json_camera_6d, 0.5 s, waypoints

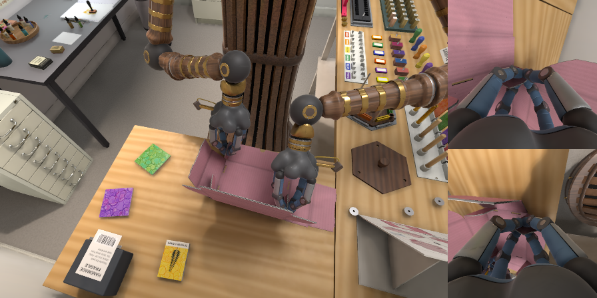R 11 1 778, -7 77 64, 89 -24 38, 2, tips 0 -10 177, 10 -1 178, -1 11 178, -11 1 177. L 185 171 669, -10 96 26, 56 27 -78, 2, tips 0 10 178, 10 1 177, 0 -11 177, -12 0 177. Base. Camera 728, -5 -53 -85
{"right": {"position": [0.011, 0.001, 0.778], "rotation": [-0.443, -0.597, 0.669, 0.894, -0.240, 0.378], "gripper": 0.002, "thumb": [0.000, -0.010, 0.177], "index": [0.010, -0.001, 0.178], "middle": [-0.001, 0.011, 0.178], "ring": [-0.011, 0.001, 0.177]}, "left": {"position": [0.185, 0.171, 0.669], "rotation": [0.819, -0.071, 0.569, 0.565, 0.274, -0.778], "gripper": 0.002, "thumb": [0.000, 0.010, 0.178], "index": [0.010, 0.001, 0.177], "middle": [0.000, -0.011, 0.177], "ring": [-0.012, 0.000, 0.177]}, "base": [0.000, 0.000, 0.000]}

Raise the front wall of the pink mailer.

{"right": {"position": [0.006, 0.021, 0.772], "rotation": [-0.440, -0.750, 0.493, 0.897, -0.391, 0.206], "gripper": 0.000, "thumb": [0.000, 0.019, 0.155], "index": [-0.034, 0.001, 0.139], "middle": [0.000, -0.032, 0.140], "ring": [0.029, -0.002, 0.143]}, "left": {"position": [0.185, 0.171, 0.669], "rotation": [0.818, -0.069, 0.571, 0.565, 0.273, -0.778], "gripper": 0.000, "thumb": [-0.003, -0.024, 0.150], "index": [-0.030, -0.003, 0.143], "middle": [0.013, 0.022, 0.151], "ring": [0.025, 0.016, 0.145]}, "base": [0.000, 0.000, 0.000]}
